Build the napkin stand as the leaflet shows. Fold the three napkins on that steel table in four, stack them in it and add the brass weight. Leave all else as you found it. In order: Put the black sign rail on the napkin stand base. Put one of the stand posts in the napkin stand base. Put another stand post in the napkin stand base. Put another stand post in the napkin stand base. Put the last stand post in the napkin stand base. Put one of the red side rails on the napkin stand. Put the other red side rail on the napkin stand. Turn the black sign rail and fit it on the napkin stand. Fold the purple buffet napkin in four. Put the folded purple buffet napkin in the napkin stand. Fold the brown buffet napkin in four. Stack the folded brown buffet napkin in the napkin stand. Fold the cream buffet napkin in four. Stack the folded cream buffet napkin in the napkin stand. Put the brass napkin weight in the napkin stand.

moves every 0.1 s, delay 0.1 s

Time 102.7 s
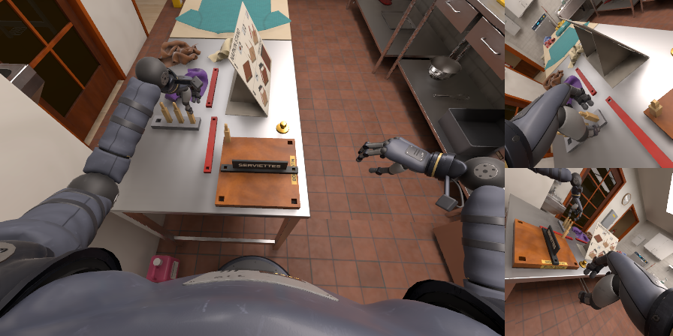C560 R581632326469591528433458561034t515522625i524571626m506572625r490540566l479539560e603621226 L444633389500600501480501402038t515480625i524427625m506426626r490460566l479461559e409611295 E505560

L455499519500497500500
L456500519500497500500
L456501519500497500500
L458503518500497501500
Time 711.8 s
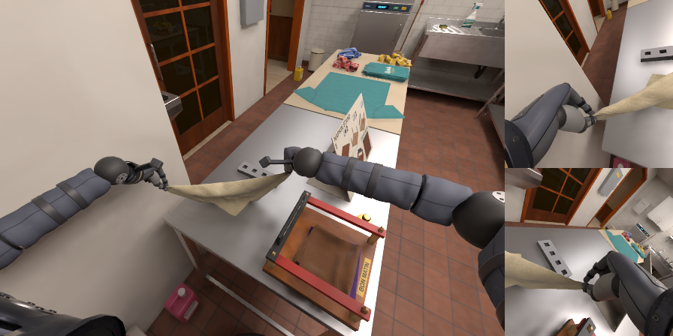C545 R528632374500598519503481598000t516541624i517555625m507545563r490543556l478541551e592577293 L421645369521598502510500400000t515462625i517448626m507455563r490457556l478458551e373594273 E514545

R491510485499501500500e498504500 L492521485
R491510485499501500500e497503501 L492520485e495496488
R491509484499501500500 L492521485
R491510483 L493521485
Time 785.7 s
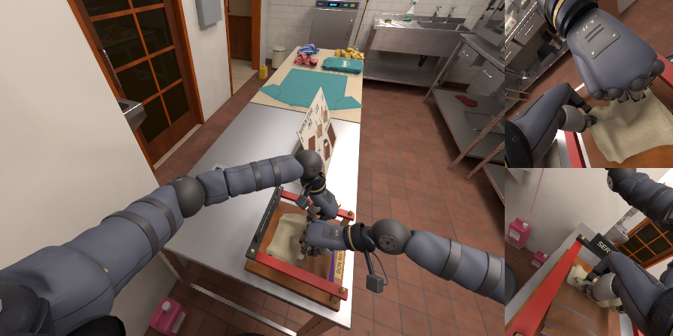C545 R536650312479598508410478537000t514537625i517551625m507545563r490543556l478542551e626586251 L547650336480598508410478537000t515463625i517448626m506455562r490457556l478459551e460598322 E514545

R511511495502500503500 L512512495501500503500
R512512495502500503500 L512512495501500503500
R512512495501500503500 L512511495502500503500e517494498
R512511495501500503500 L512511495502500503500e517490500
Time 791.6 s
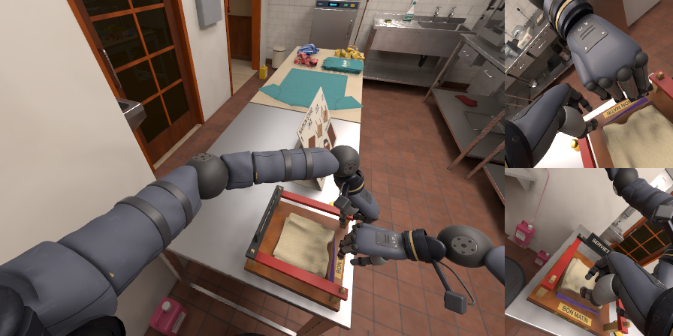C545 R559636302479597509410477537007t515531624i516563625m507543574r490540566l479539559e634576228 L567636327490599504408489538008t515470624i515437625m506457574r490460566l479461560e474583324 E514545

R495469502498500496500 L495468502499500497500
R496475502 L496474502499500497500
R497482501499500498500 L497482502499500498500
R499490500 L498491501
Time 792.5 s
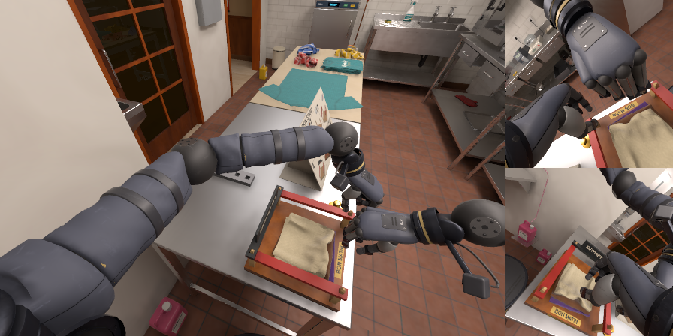C545 R557622303484599507409483537007t515531624i516563625m507543574r490540566l479539559e634572230 L565622328495600502408494538008t515470624i515437625m506457574r490460566l479461560e468576328 E514545

Rt500475502i502526502m498514534
Rt500464499i505533500m498537547
Rt500468497i505527498m499557538
Rt500480496i506517496m502544516
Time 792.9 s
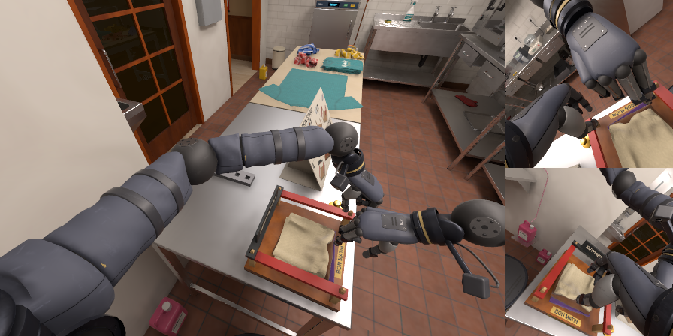C545 R557622303484599506409483537049t515508627i517588628m505556609r490540566l479539559e634572230 L565622328495600502408494538008t515470624i515437625m506457574r490460566l479461560e469576328 E514545

Rm502528502
Rt500497499m502512499
hold
Rm500502500
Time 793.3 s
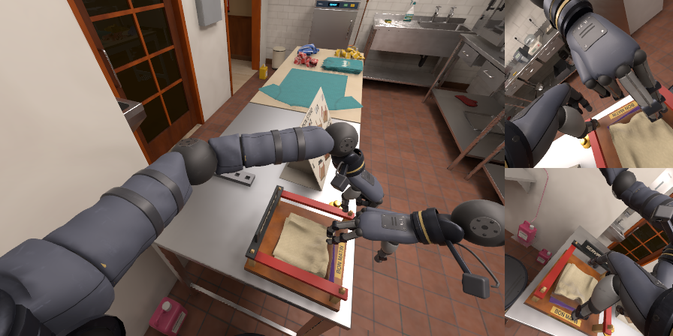C545 R557623303484599506409483537096t515489623i523601626m506603625r490540566l479539559e634572230 L565622328495600502408494538008t515470624i515437625m506457574r490460566l479461560e469576327 E514545

hold
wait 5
Rt500513502i501495500m500492500 L493496502
R500499501t500517502i501491500m500488500 L484492505
R500499502500500499500t500515501m500488500 L474488509500500499500
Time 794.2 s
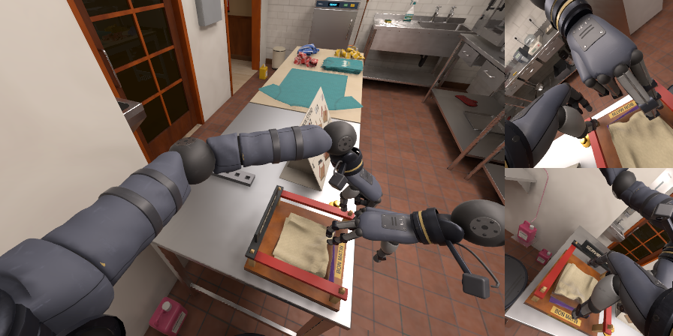C545 R557623303484598506409483537090t515494624i523597627m506602625r490540566l479539559e634572230 L563621329495600502408494538008t515470624i515437625m506456574r490460566l479461560e467576328 E514545

R500499502500501499500t500510500m500488500 L468486511
R500499501499501499500t500509500i500494499m500488500 L465484512499500499500e467493507
R501499501499501499500t500506500i500491500m500490500 L465484511e468491506
R501499502500501499500i500491500m500495500 L465485511
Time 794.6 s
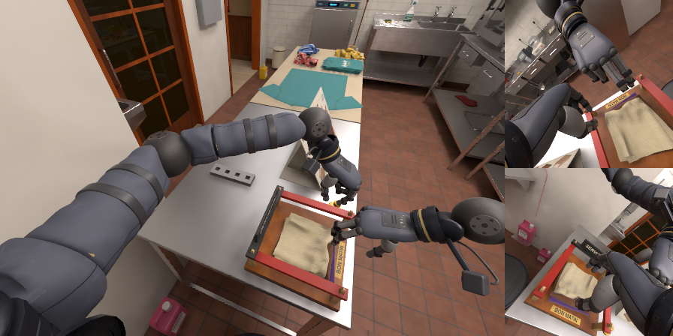C545 R558622304485599506409484538063t515509625i524589626m506586625r490540566l479539559e635572231 L550615333496600502407496538008t515470624i515437625m506456574r490460566l479461560e455574331 E514545

R501499503500501498500i500497500m500497500 L465485511
R503499508500502498500i500501500m500499500 L464486510499499500500
R506500515499504499500t500507499i500498499m500496499r500500499l500500499 L464488510499499499500
R507500521499505499500t500501500i500499500m500499500r500500499l500499500 L463489510500499499500
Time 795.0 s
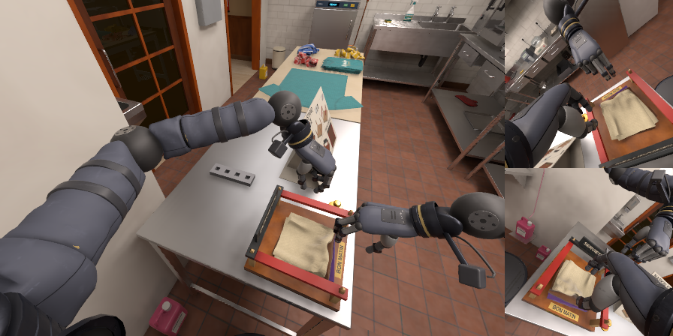C545 R559622306488599506410486541056t515512625i524584626m506582625r490540566l479539559e634572232 L534609338497600501407497537008t515470624i515437625m506456574r490460566l479461560e440572332 E514545

R508500524499505498500t500507500i499495500m500496500r500500498l500500499 L463490509499498499500e465495495
R509500525499506498500t500497500i499500500m500502500r500500501l501500501 L463490509499498499500
R509500525500506498500i500501500m500502500r500500501 L462491508499498499500
R509500524500506498500i501502500 L462492508499498500500
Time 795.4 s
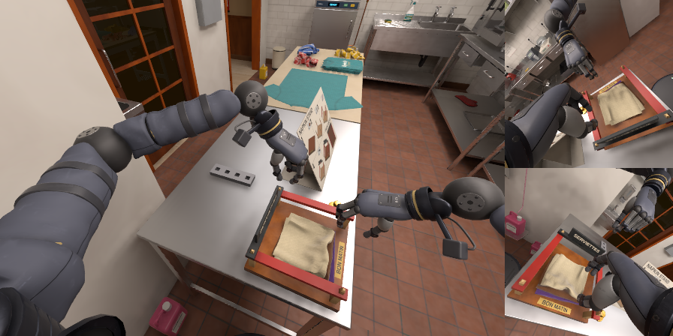C545 R563622317490599505413489549050t515515624i523581625m506580625r490540565l479539559e633573238 L518605342499600501406499534008t515470624i515437625m506456574r490460566l479461560e425571330 E514545

R509500525499506498500 L463491508500498500500
R510502529499507498500 L465492507500497500500
R511503533499508498500e494501520 L468494506500497500500
R512504535499508498500e492499523 L470496506500497500500e475496489
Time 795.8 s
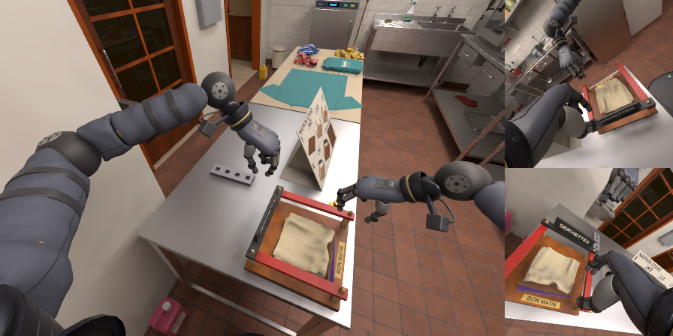C545 R567623329493600504418492557055t515512624i524582626m506582625r490540566l479539560e631574245 L503601345500600500405500530008t515470624i515437625m506456574r490460566l479461560e412571326 E514545

R513505537499508498500 L471497505499496500500e476494488
R513505537499508498500 L471497505499496500500e477497487
R513506537499509498500 L471497504500497500500
R512507536499509498500 L471498505500497500500
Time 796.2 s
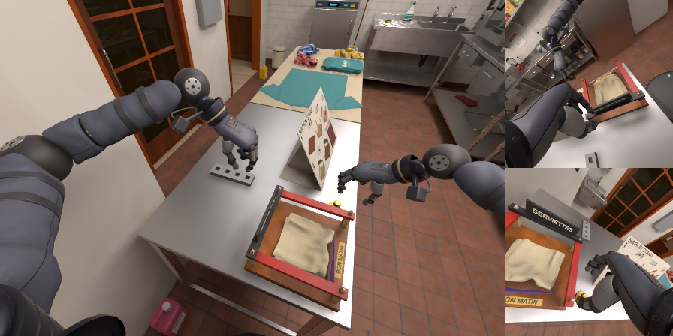C545 R573625345496600502426496567055t515512624i524582626m506582625r490540566l479539560e627575256 L490599348500600500403500525008t515470624i515437625m506456574r490460566l479461560e401569320 E514545

R512509535498508497500 L471498505500496500500
R511516532499507498500 L474498503500496501500
R509523528500507498500 L478498502500497501500
R507531521500505499500 L484499501500498500500
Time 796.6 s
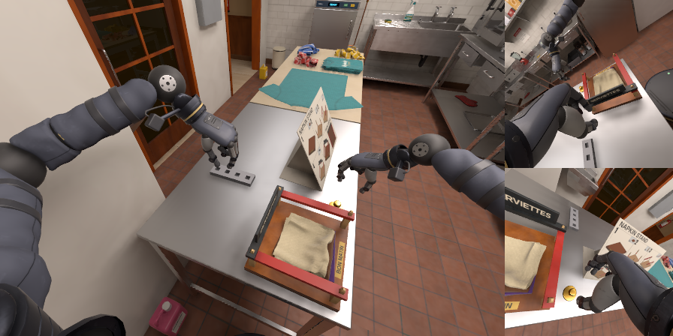C545 R579631359499600500434499575055t515512624i524582626m506582625r490540566l479539560e621577266 L478599349500600500402500520008t515470624i515437625m506456574r490460566l479461560e393568314 E514545

R505536514500503500500 L489499500500498500500
R504538511501502500500e488514509 L492500499
R504536510501502499500 L493500499500499500500
R503529507501502499500 L494500499500499500500
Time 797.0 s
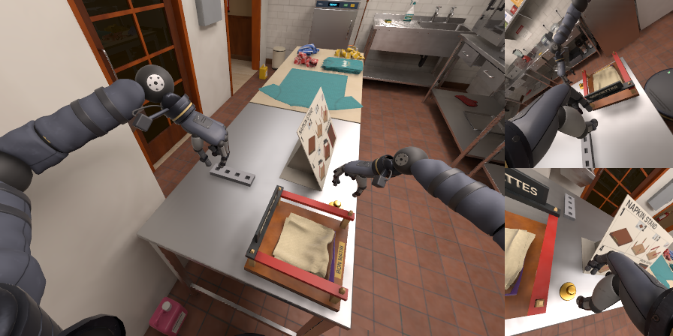C545 R581646366500600500438500578055t515512624i524582626m506582625r490540566l479539560e615583272 L473599349500600500402500518008t515470624i515437625m506456574r490460566l479461560e389568311 E514545

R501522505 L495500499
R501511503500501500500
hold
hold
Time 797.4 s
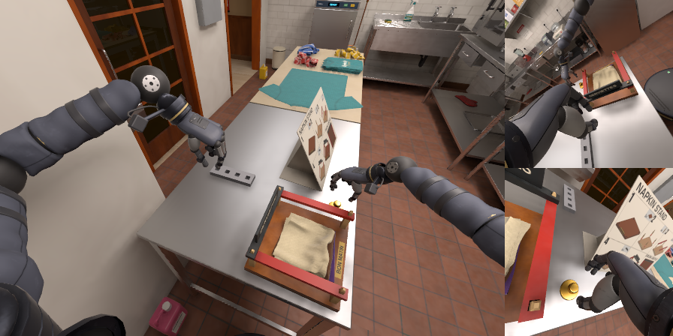C545 R582654368500600500439500579055t515512624i524582626m506582625r490540566l479539560e611587274 L471599349500600500401500517008t515470624i515437625m506456574r490460566l479461560e388568310 E514545

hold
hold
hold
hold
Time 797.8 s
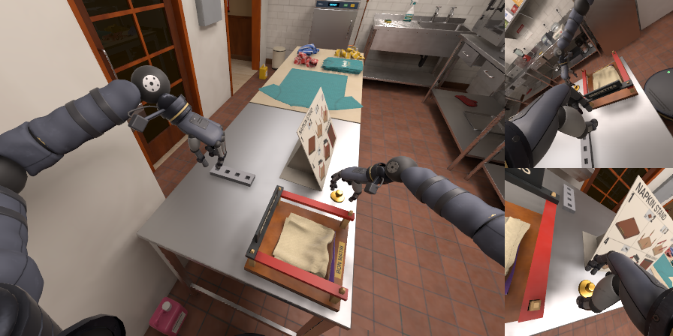C545 R581654368500600500439500579055t515512624i524582626m506582625r490540566l479539560e611587274 L471599349500600500401500517008t515470624i515437625m506456574r490460566l479461560e388568310 E514545

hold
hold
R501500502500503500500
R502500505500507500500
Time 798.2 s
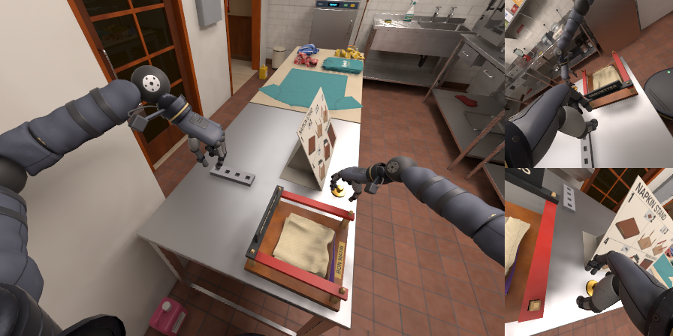C545 R582654368500600500440500580055t515512624i524582626m506582625r490540566l479539560e611587274 L471599349500600500401500517008t515470624i515437625m506456574r490460566l479461560e388568310 E514545

R503500508500511500500
R504500510500514500500
R505500511501515500500
R505501512501515500500
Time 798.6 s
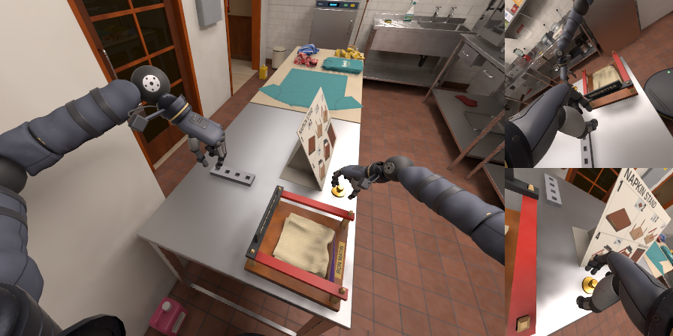C545 R583654371500600500455500589055t515512624i524582626m506582625r490540566l479539560e610587275 L472599349500600500401500517008t515470624i515437625m506456574r490460566l479461560e388568310 E514545

R505501511500515500500
R505500511500515500500
R505500512500515500500e495493507
R504501511500515500500
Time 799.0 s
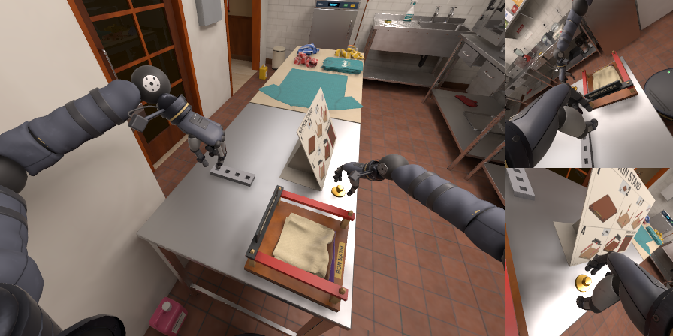C545 R585654376500600500476500597055t515512624i524582626m506582625r490540566l479539560e609586277 L472599349500600500401500517008t515470624i515437625m506456574r490460566l479461560e388568310 E514545

R505500511500515500500
R505501511500515500500
R504502511500516499500
R504504509500515499500
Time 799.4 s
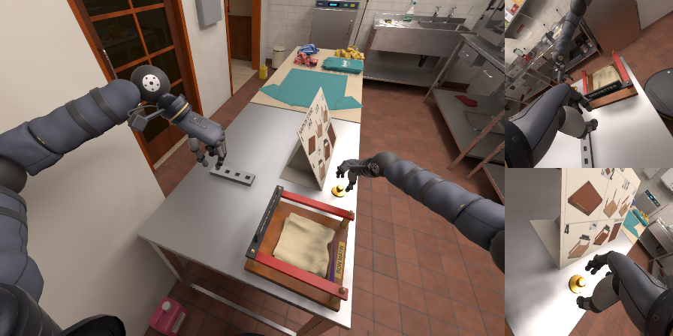C545 R588654381500600500499500600055t515512624i524582626m506582625r490540566l479539560e605584281 L472598349500600500401500517008t515470624i515437625m506456574r490460566l479461560e388568310 E514545

R504510509500513500500
R505515509500512500500
R504515508500509500500
R502511505500506500500
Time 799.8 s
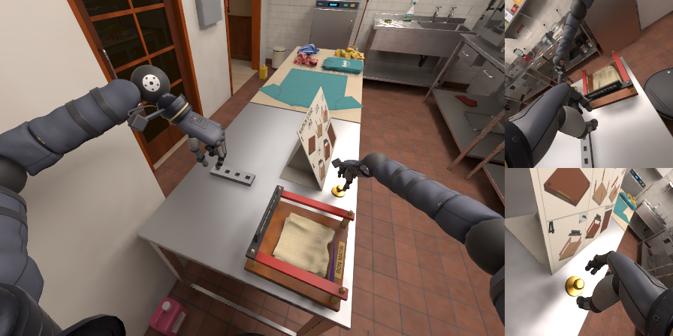C545 R589658385500600500516500599055t515512624i524582626m506582625r490540566l479539560e599586285 L472598349500600500401500517008t515470624i515437625m506456574r490460566l479461560e388568310 E514545

R501506502
hold
hold
R500502500t500504500i500496500m500496500
R501506500i499498500m500499500
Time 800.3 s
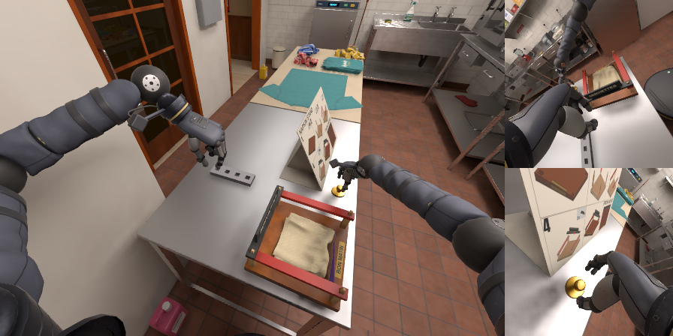C545 R590661386500600500521500598055t515512624i524582626m506582625r490540566l479539560e596588287 L472598349500600500401500517008t515470624i515437625m506456574r490460566l479461560e388568310 E514545

R500510500t501511499i499495499m500496499r500500498l500500498
R500512500t500502500i500498500m500499500r499500500l500499500
R500511500t500507499i500495499m500495499r500500499l500500499
R500509500t499496501i500500501m500499501r500500501l500500501
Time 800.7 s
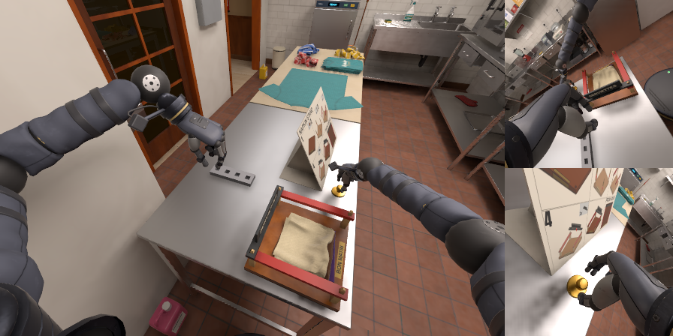C545 R590665386500600500521500598043t516520624i523577625m506578625r490540565l479539559e594590287 L472598349500600500401500517008t515470624i515437625m506456574r490460566l479461560e388568310 E514545

R500508500i500501500
R501508500
R500507500t500498500m500501500
R500505500
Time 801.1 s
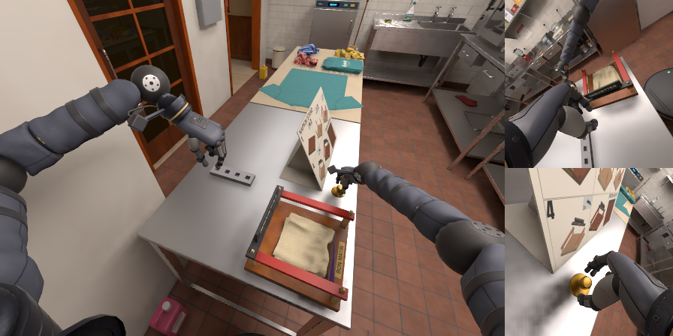C545 R590669386500600500521500598046t514516625i524577625m506577625r490540566l479539559e591592288 L472598349500600500401500517008t515470624i515437625m506456574r490460566l479461560e388568310 E514545

hold
hold
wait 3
R501500500
hold
